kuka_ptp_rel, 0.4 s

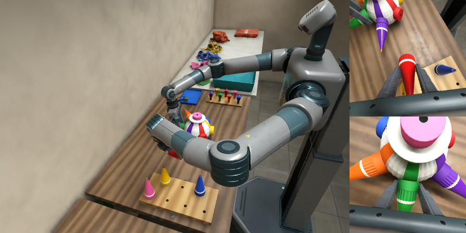R joints 78 2 -93 56 -87 91 -134, 647 18 66, -26 -3 -96, -13 99 0, 55. L joints 98 62 -107 98 -66 73 -77, 562 346 183, -12 -36 -92, -96 29 1, 45. Torso joints 753. Base. Camera 285 1012 930, 30 -75 -59, -94 -34 -5

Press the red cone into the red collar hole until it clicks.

R: PTP_REL {A1 -0.42, A2 4.27, A3 1.08, A4 4.46, A5 0.74, A6 -1.75, A7 10.74}
R: GRIP(49.2)
L: PTP_REL {A1 -12.94, A2 -9.78, A3 7.32, A4 -18.93, A5 18.90, A6 4.09, A7 -17.06}
L: GRIP(42.2)
